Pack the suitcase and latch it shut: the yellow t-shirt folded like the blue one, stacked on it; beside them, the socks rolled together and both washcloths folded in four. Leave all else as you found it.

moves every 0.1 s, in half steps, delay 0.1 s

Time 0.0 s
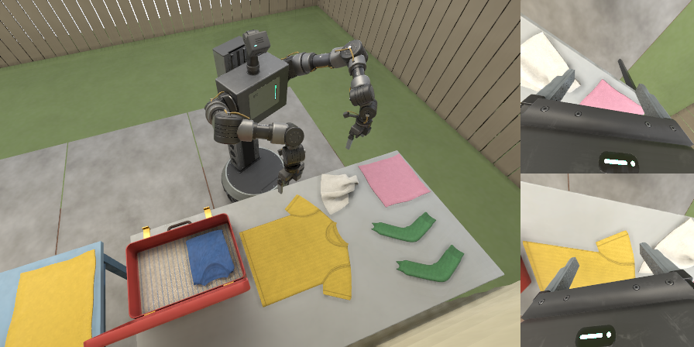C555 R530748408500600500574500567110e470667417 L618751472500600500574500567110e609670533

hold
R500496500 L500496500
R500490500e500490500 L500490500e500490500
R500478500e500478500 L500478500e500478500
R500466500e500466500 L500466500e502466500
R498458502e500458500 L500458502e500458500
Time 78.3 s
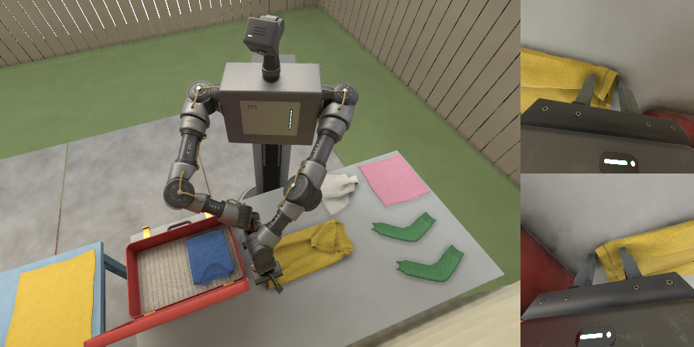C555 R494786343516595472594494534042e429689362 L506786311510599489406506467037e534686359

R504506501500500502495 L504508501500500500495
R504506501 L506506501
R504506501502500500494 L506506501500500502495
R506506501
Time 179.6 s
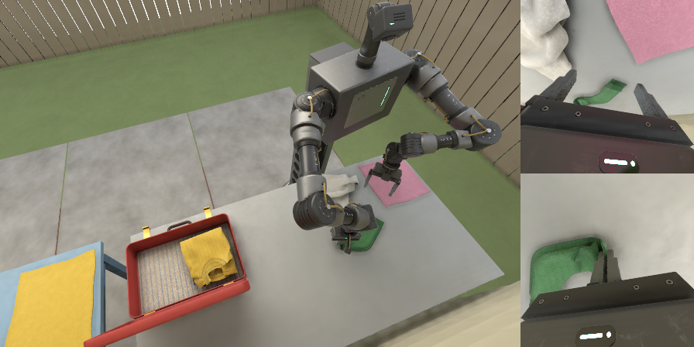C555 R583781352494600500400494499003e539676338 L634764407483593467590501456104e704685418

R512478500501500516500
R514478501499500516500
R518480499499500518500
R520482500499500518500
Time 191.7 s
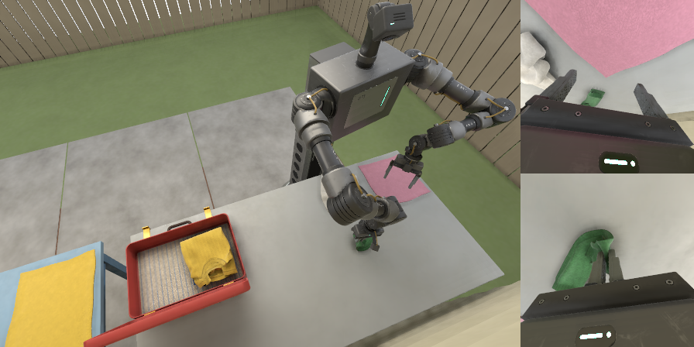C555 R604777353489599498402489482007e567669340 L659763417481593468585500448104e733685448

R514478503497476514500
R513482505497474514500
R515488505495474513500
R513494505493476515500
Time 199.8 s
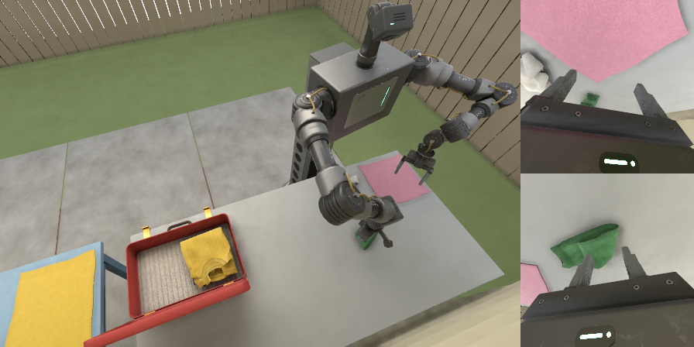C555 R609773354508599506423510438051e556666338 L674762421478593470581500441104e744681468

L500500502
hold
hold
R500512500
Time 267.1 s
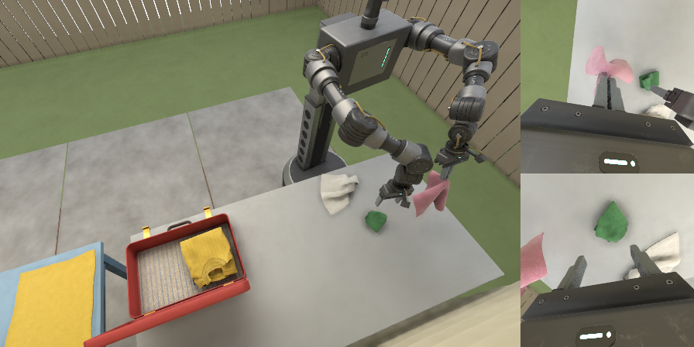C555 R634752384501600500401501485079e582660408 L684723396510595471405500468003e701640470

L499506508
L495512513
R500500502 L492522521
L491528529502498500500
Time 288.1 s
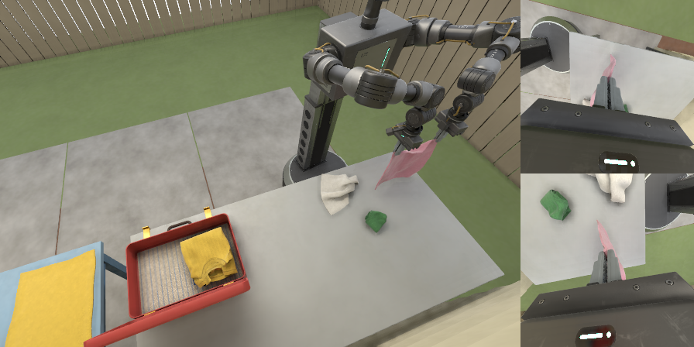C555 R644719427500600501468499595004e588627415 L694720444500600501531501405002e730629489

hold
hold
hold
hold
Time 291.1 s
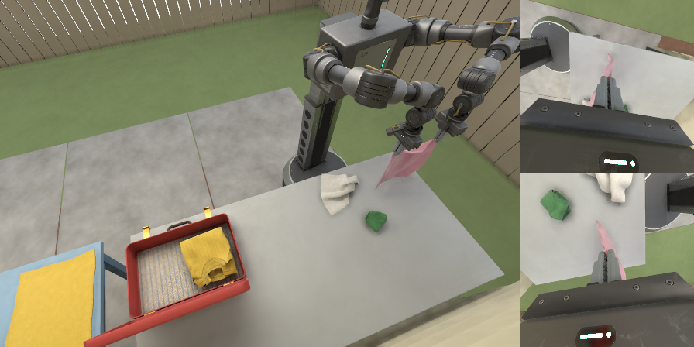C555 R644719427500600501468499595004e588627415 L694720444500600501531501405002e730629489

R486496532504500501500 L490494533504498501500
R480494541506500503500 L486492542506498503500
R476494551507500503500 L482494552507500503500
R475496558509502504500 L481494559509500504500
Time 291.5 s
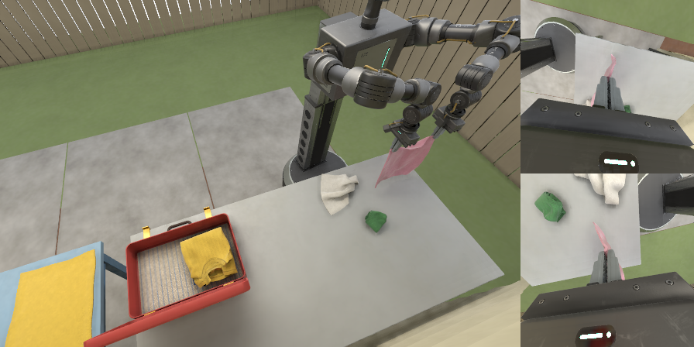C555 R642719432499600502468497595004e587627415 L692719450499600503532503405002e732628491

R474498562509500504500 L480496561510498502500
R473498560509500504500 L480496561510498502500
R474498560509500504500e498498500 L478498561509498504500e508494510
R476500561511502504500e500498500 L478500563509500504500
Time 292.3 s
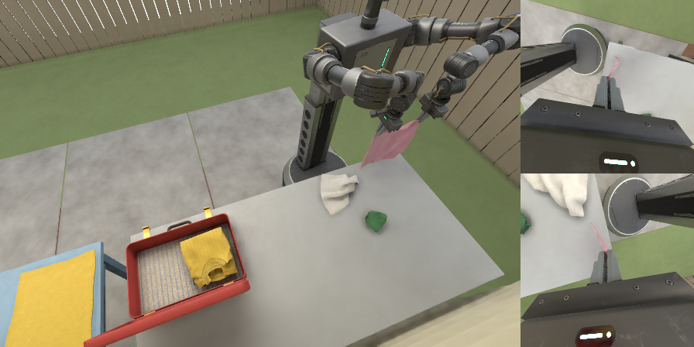C555 R632718457495599515468484593004e587628415 L684718475495599515532516407002e737628495

R475516569517500505500 L477516567515500505500
R479518559515500505500 L479520559515500505500
R486526542513500505500 L486526542513500505500
R493534525511500504500 L491532525511500504500
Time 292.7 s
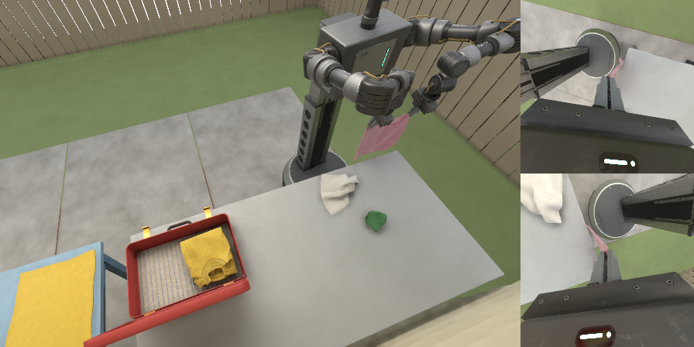C555 R626722472491596526469473591004e590635414 L679722490492596526531527409002e738634494

R495550513509500504500e511546494 L495550513509500504500
R497560506 L497562506
R500562500 L500564500e497548483
R503556494 L503556494e494536487
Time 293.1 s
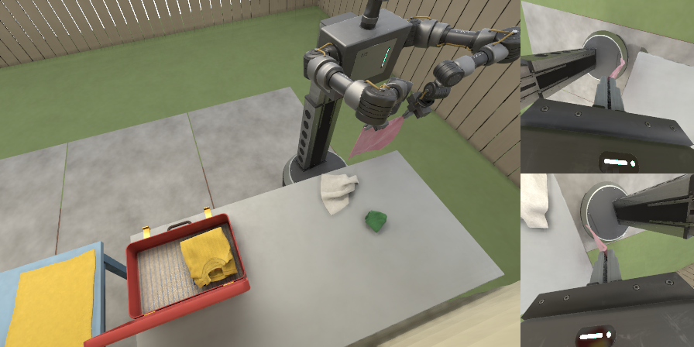C555 R626732475489595531470468590004e593645412 L678732493490594531531533411002e738644491

R506548481 L506546481498500500500e496530489
R511542465496500497500 L511540465496500499500
R515536450494500497500 L515536452494500499500
R519534442494500497500 L521536443493500497500
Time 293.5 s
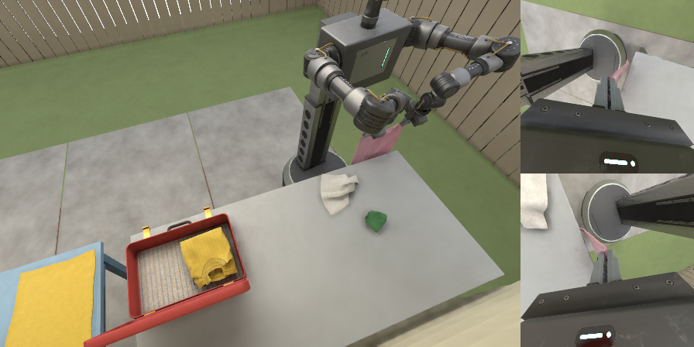C555 R627742470490595529469469590004e592652411 L680742488490595530531531410002e737649489

R520534437494502499500 L522534437493500497500
R520534437492502499500 L522534437493500497500
R519534441492500499500 L519534441492500499500
R518536446493500497500 L518536446492500499500
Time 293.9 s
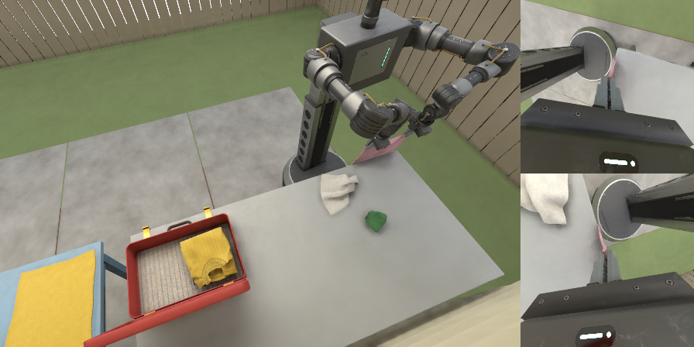C555 R631748459491596526470473591004e591654411 L684748477491596526531527409002e736652487

R517538450493500497500 L518538448493498497500
R517538450493500497500 L517538450493498497500
R517538450491500496500 L515540450491500496500
R515540452491500496500e511512504 L515538452491500496500e486516487
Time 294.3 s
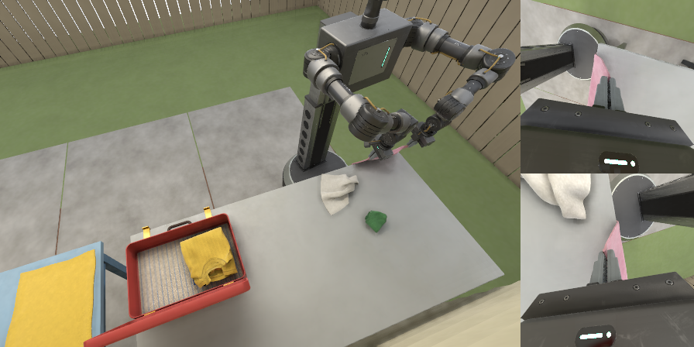C555 R635756448493597521469478592003e591658411 L687756466493597521532523408002e733657485

R517540452490500498500e511514504 L515540452491500496500e484518487
R517538450491500496500e511516504 L517538450490500498500e486520487
R517538452491500496500e507524503 L517538452490500498500
R517536450491500496500e511520504 L517536450491500496500
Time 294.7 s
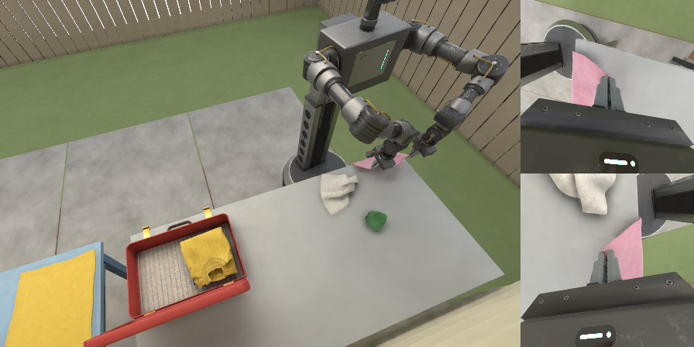C555 R638765437495599515468484594003e593662412 L691765455495599515532516407002e729662482

R515542454491500496500e509524506 L515544452491500496500
R515540452491500496500 L515540452489500496500
R514536456491500496500 L514534456489500496500
R513534462490500498500 L513534464491500496500
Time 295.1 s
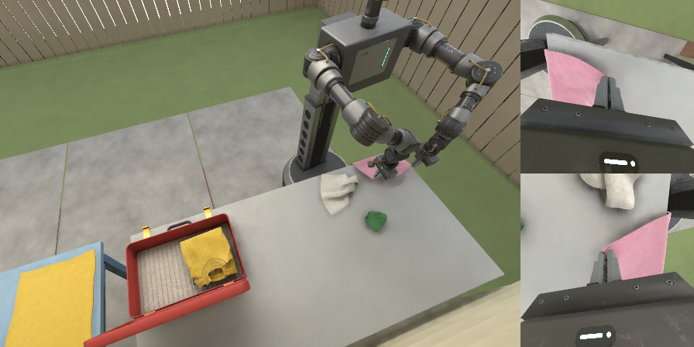C555 R641772428497599510468490594003e595666413 L694772446497599510533510406002e725666480

R510522469492500499500 L511524472
R508516481494500497500 L508516479496500499500
R504508491 L504508489496500499500
hold
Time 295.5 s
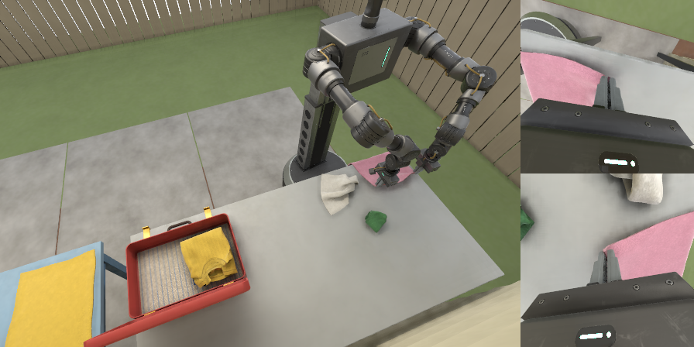C555 R644778422498600505468494595003e597670414 L696777440498600505533506406002e722671478

hold
hold
hold
hold
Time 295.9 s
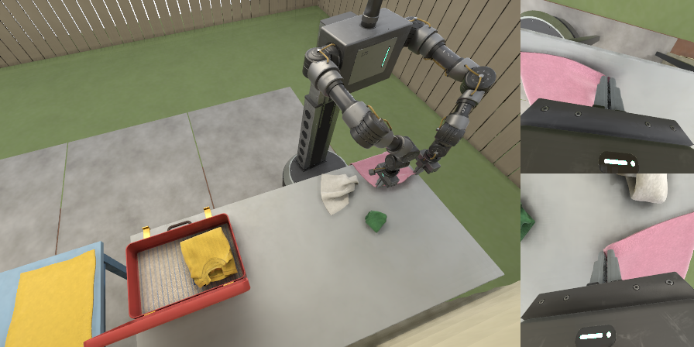C555 R644778422499600505468495595003e597670414 L696778440498600505533505406002e723671478

hold
R500498500498500500500
hold
hold
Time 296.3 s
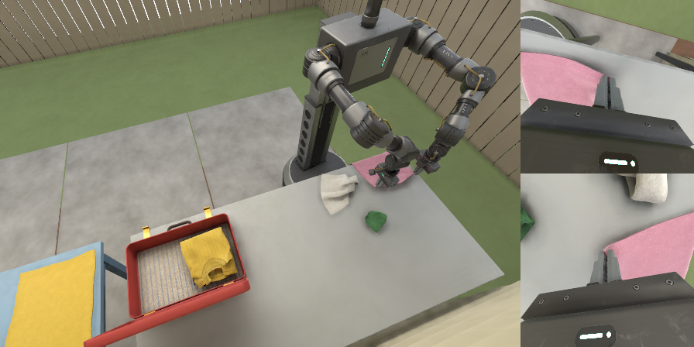C555 R644778422499600505468495595003e597670414 L696778440498600505533505406002e723671478

hold
hold
hold
hold
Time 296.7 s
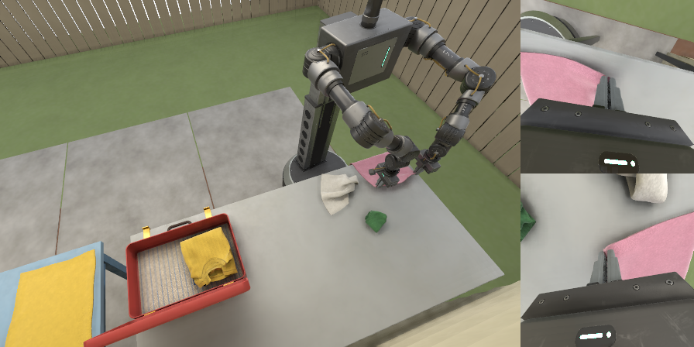C555 R644777422499600504468495595003e597670414 L696778440498600505533505406002e723671478

hold
hold
hold
R501502494498500500500 L501500494498500500500
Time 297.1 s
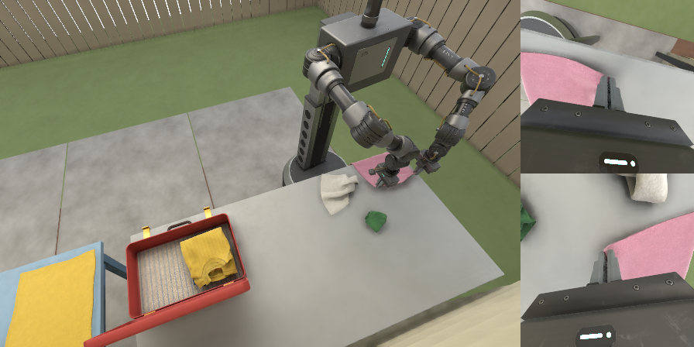C555 R644777422499600504468495595003e597670414 L696778440498600505533505406002e723671478

R505502487496500499500 L505500487496500499500
R506502477492500499500 L508502477493500497500
R509502471491500496500 L511504472491500496500
R511504463489500496500 L513506464489500496500
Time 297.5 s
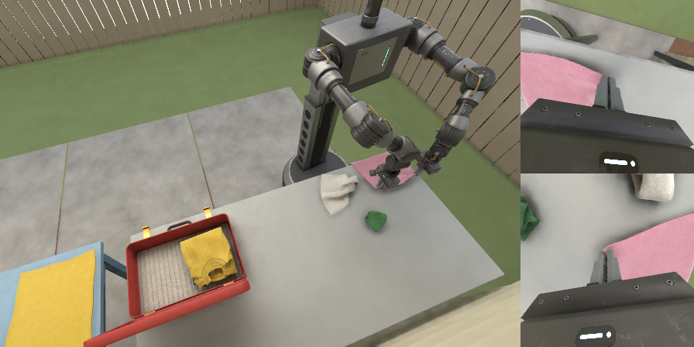C555 R645778419499600501468498595003e597670414 L697778437499600502533502406002e722671478

R512506457487500495500e496516499 L514504458487500495500
R514506456487500495500e500520500 L516504456487500495500
R512504456487500495500 L516504458489500496500
R513502462489500496500 L514502460489500496500
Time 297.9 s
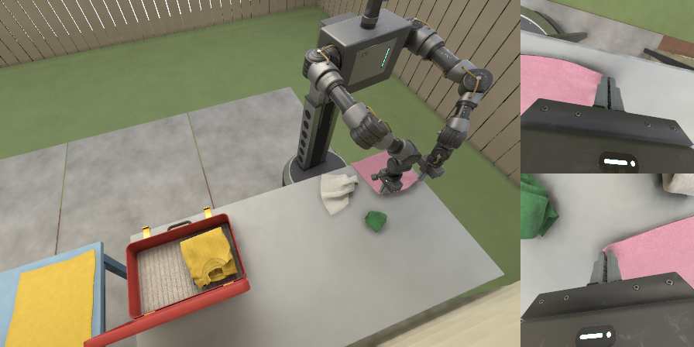C555 R647779411502600494468506595003e597672414 L700779430502600495533494406002e721673477

R510504467489500496500 L512504468491500496500
R509504475 L509502475491500496500
R508500481494500499500 L505502483
L502500490496500499500
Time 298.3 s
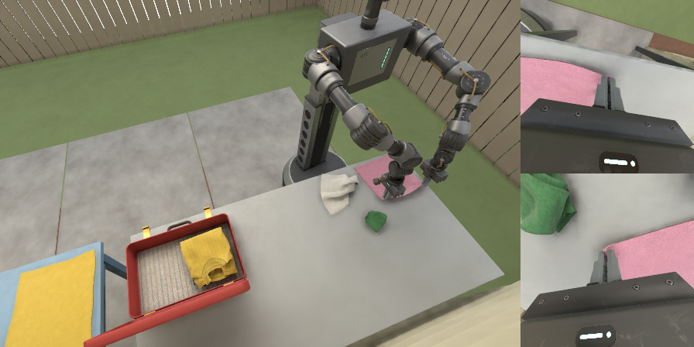C555 R649780404504599488468513594003e598673415 L703780422504599488532487406002e719674477

R501500496 L501500496
hold
hold
hold
R499494504 L500494502
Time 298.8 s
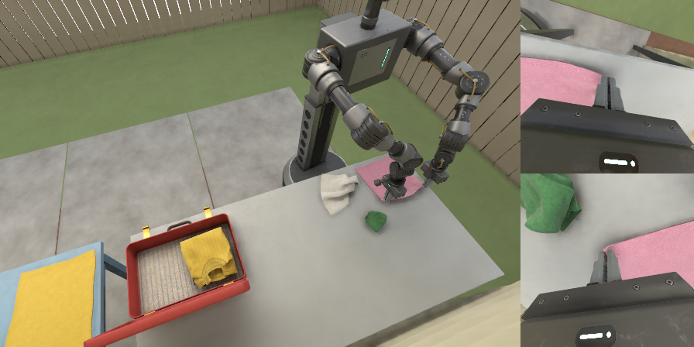C555 R650780403504599487468514594003e598674415 L703780421504599487532486406002e719674476

R499488506 L499490506
R496480509 L496482509
R494476511 L495476513
R491472517 L493472517e515472505
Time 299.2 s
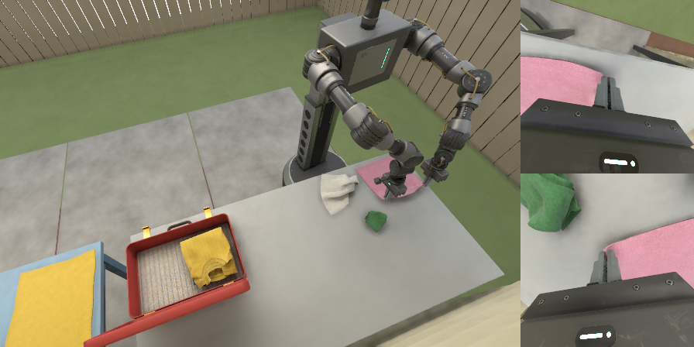C555 R649777404504599487468514594003e597672414 L702777423504599487532486406002e720673477

R490472519500498498500 L490472522e515470505
R490472522498498498500 L489472524498500500500
R489474524496498499500 L489474526
R489476526 L487476528496500497500
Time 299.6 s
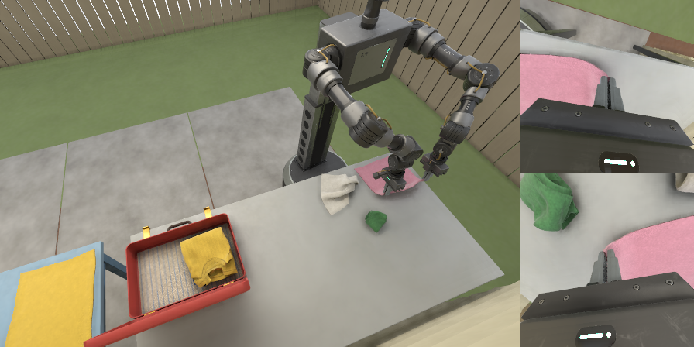C555 R647771409505599486467515593003e594667412 L700771428505599486532485407002e725666479

R489478526496498499500 L486476530
R489482528 L486480532496500499500
R487484528496498499500e496482497 L488484532
R489486528496498499500 L486488534496498499500
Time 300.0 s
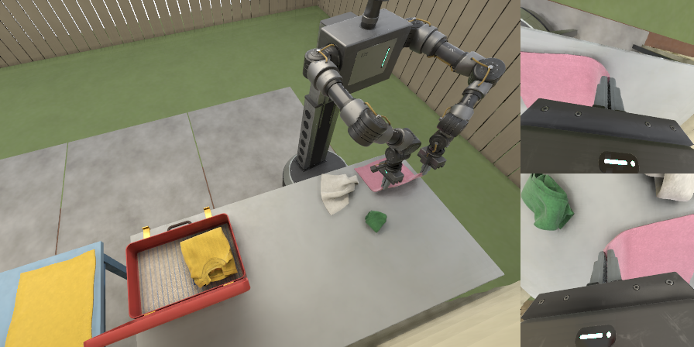C555 R645767414506599484467517593003e593664411 L698767433506599484532483407002e727663481

R488488530496498499500 L486490534
R486492532496498499500 L486492534494500499500
R484494530494498499500 L486492534494500499500
R486494530494498499500 L483494536494500497500
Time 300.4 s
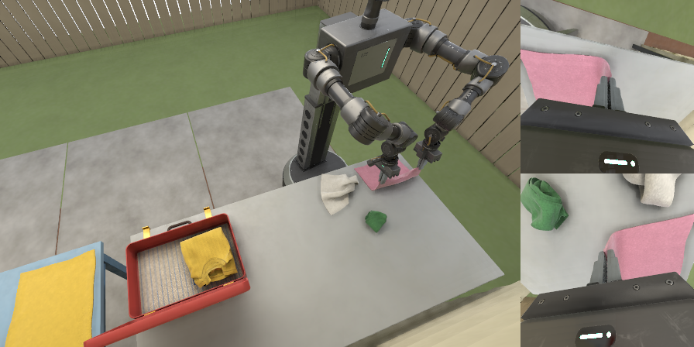C555 R642765420507598481465520592003e592662411 L695765440506598481533480408002e730662483

R488494532494498499500 L485494536494500497500e504490501
R486496532494498499500 L485498536494500497500
R486498532492498499500 L486498534494498499500
R486502530490498498500 L486502534492498499500
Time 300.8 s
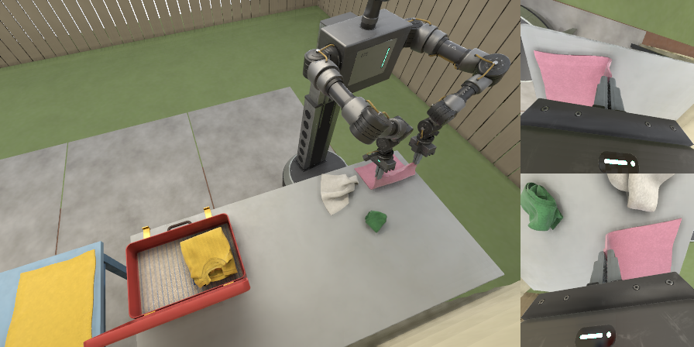C555 R639764427508597477464525590003e594662412 L691764448508597477533475409002e732661483

R488504530490498498500 L486502534490500498500
R488506530490498498500 L486506534491500496500
R486508530491498496500e530504514 L486508534491500496500
R486510530491498496500e533510518 L484510534491500496500
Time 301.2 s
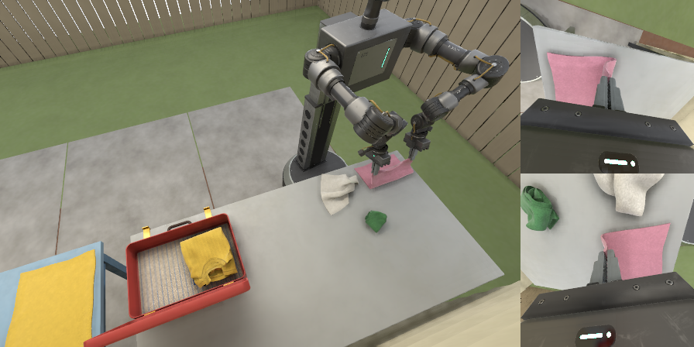C555 R637765433510595471464531588003e599664414 L688765455510595471533469411002e731663483

R487510528490498498500 L484512532491500496500
R487512528490498498500 L486512532491498496500
R489512526488498498500 L488514530491498496500
R489516526490498498500 L486516530490500498500
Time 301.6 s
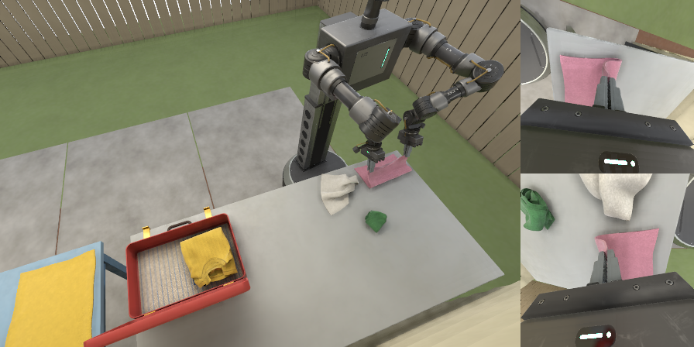C555 R634768439512593465463538585003e606667418 L686768461512593465533463413002e728668481

R489518526490498498500e551514532 L486518530493500497500
R489522526490498498500e560510540 L487520528493500497500
R489524526490498498500e557518543 L489522526491500496500
R489526524492498499500e544528537 L489526526490500498500
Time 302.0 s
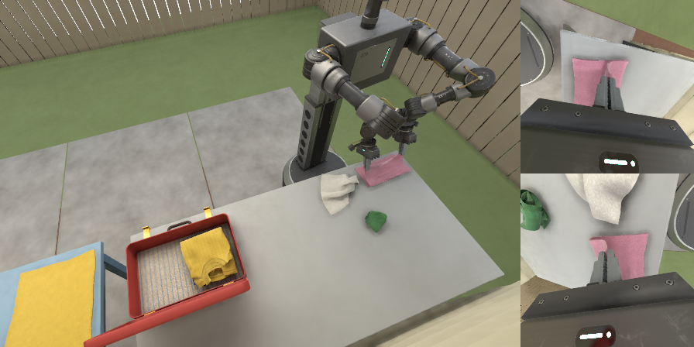C555 R632771443514590460463543582003e614669423 L683771466514591460532458415002e724672479

R490524521492498499500 L489526524490500498500
R490528521492500499500 L490528522493498497500
R492528519492500499500 L490528522494498497500
R493526517492500499500 L492528519494500497500
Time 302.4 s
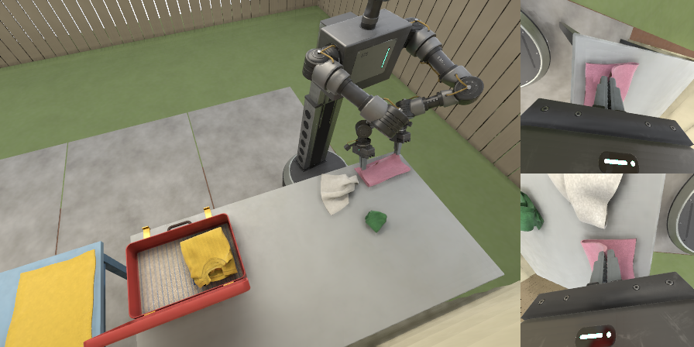C555 R630778448515588455463547580003e623678433 L681777472516588455532452418002e716682477

R493524513 L495526515e472528497
R496520511496498499500 L496520509496500499500e480522498
R497514506 L497514507e484516499
Le492508500
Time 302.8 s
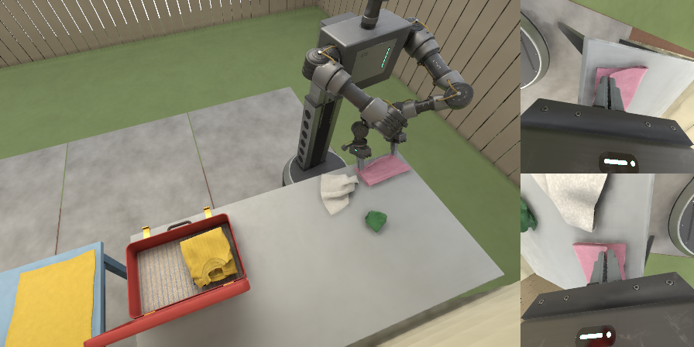C555 R629781450516587453462550578003e625683436 L680781474516587453531450419002e712686476

hold
R500500502
hold
R500500500
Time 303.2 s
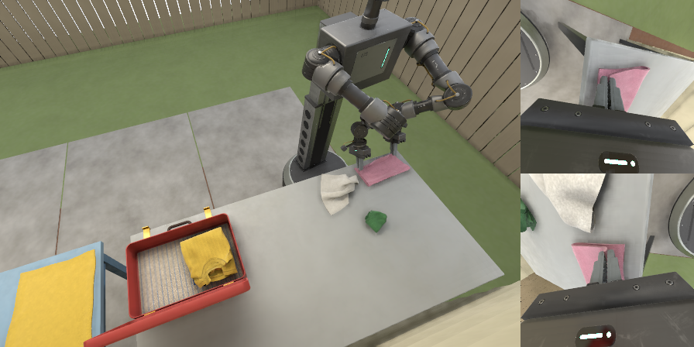C555 R629782451516587453462550578003e625684437 L680782475516587453531450419002e711687476

R500500500500500500510 L500500500500500500510
R498500500500500500504 L498500500500500500506
R498502502502500500506 L498502502502500500514
R497504506504500501500 L497504504504500501500
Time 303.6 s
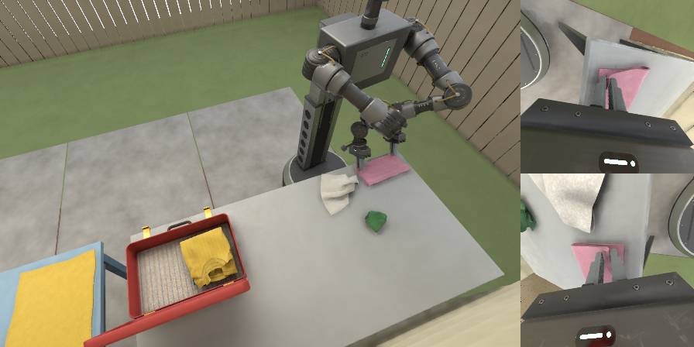C555 R629782451516587453462549578006e625684437 L680782475516587453531451419007e712687476

R497504507508500501513 L499504506506500501512
R493504515513500505500 L496502511511500504500
R490502522519500508500 L493500517515500507500e537496519
R489502528521500508500 L492500519519500508500e541496522
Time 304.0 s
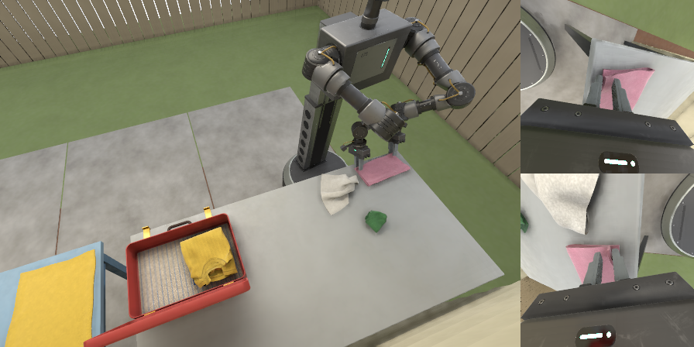C555 R628783453514590459461543581019e622684434 L679783476514590458532456416019e714687477

R488500530523500506505 L494500521519500506505e536498517
R489498524521500506500 L495498515517500505500
R492494513517498505500 L496498509515502505500e528496515
R495490505513496507500 L497492504513504505500e528492515
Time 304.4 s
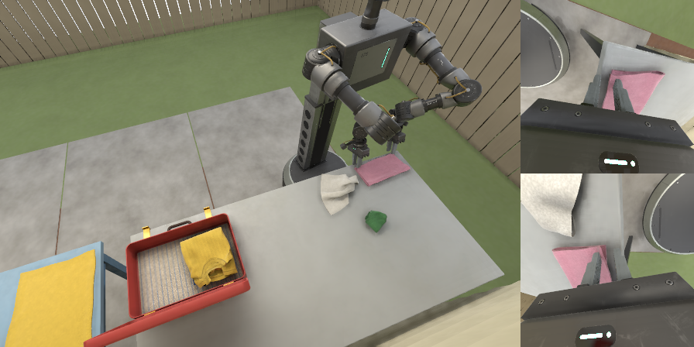C555 R625783458509596474459528587024e614681426 L678783480510595471533469411024e722685481

R498484502511496506504 L498486502511504504504e519484508
R500476500511496504500 L500480502510506502500
R496470499509494504500 L500478502510506502500
R496466497509494504500 L498476500510504502500
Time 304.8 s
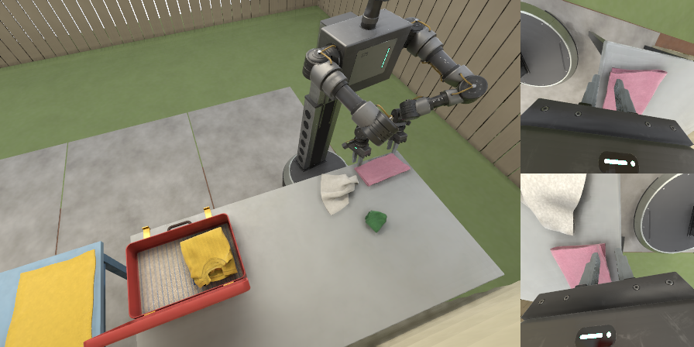C555 R625778458507598481455520587028e609676421 L678779480507597478530477408028e725682482

R498468498507496503500 L498474498510504502500
R501472496507498503500 L500478498
R500480498506498503503 L500484498504502501503
R501488496 L498492500
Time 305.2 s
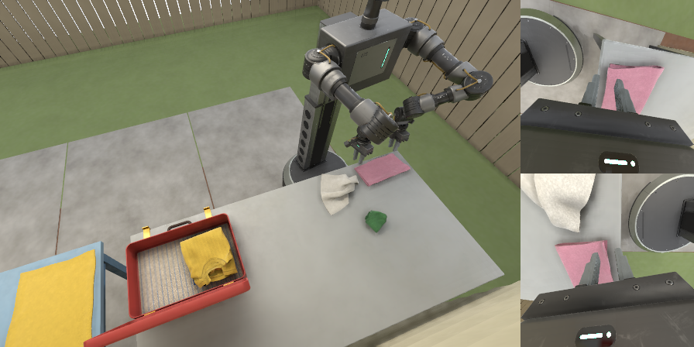C555 R625772458505599486453514587028e606670418 L677775480506598482529481406028e726677481

L498496500502500500500
R498498500
hold
R500500500 L502500500
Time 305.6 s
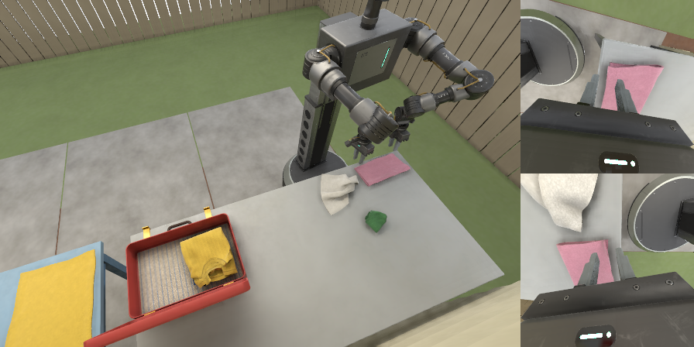C555 R625772458505599487452514587031e606669418 L677774480506598483529482406031e726676481

hold
hold
hold
R497494493500494500500 L499496496502506500500
R493486484502488500506e480478488 L496490491502512500503
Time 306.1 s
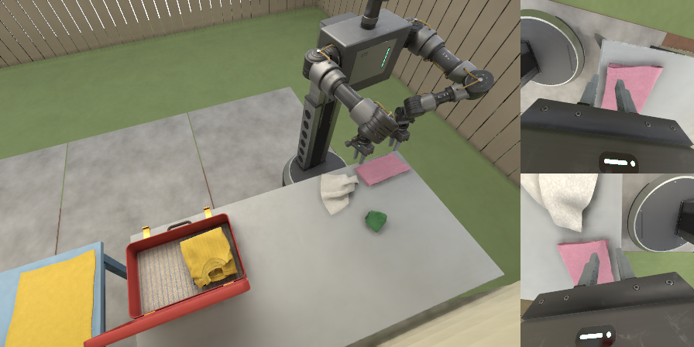C555 R625772457505599486452514587031e606669418 L677774480506598483528482406031e726676481

R489478472504482503500 L494484487502518498500
R485472463504476503513 L491482484504522499506
R482468454506470503500 L490478480506528499500
R481464448505466505506 L488474475506532499503
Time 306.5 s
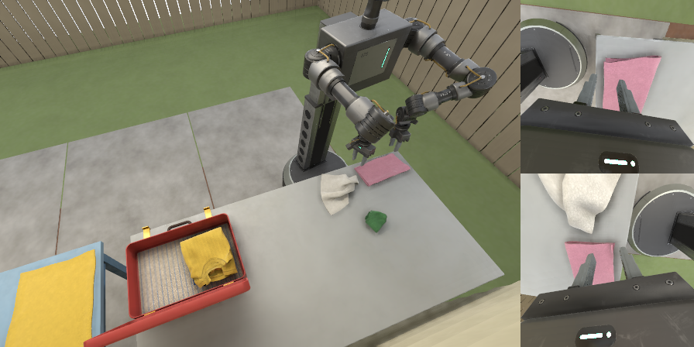C555 R622767451505599489440512579044e599664414 L676771477504599485516485402037e726673481

R484466446505464505500 L488474475507534497500
R486468446505464505507 L488478477507534497504
R488470445506464503500 L488480477507534497500
R488472445506464503506 L486482477506536499503e490472490
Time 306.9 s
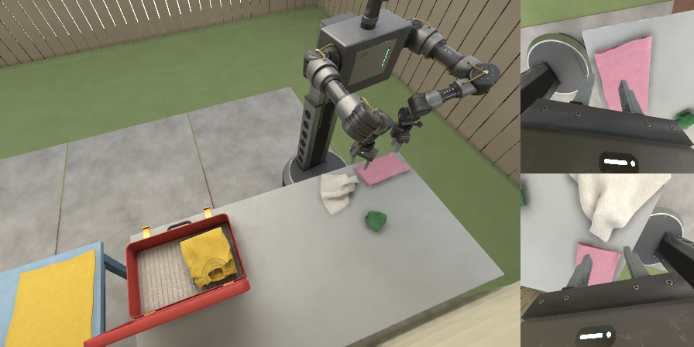C555 R619761441504600494422507562057e585656409 L674766472503599489492489401044e725668479

R492478446505464505500 L486484475506536499500
R496482446503462505507 L488488477506534499503
R498488447505462505500 L488492477507534497500
R500492447505464505505 L488494477507534497500
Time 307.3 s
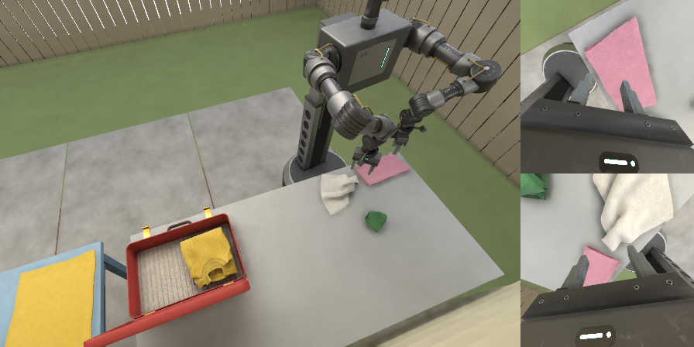C555 R618756428501600499407502537070e573649407 L671763467502600494465495407050e721663477

R504496446504464503500 L486498479504534499500
R506500446500464500505e484508497 L484500479502534500500
R508500445500464500500e490510498 L484500479502534500500
R508502447500464500505 L486500479502532500503
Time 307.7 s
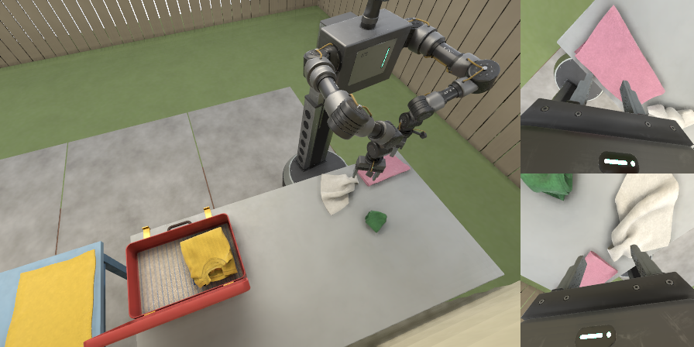C555 R618756419500600501401500516080e571649406 L668763463501600496446497416050e719662475

R510500445500462500500 L486502479502532500500
R512502445498462500505 L484504479502534500504
R513504443498462500500e508506500 L484504479502534500500
R513506443498464500505e506516499 L484504479502534500500
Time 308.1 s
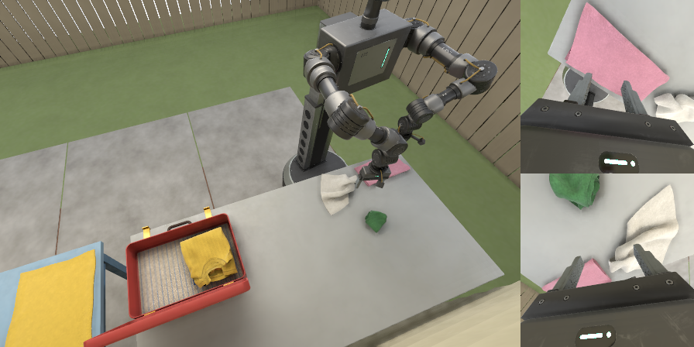C555 R621756407500600500401500490090e571649406 L665764458500600497428498431054e715661473

R513508443500464500500e508516500 L484506479502532498500
R514510446500464500503 L481510480502532498500
R516508448500466500500 L483508481502530500503
R514510456498470500500 L486510485502526500500
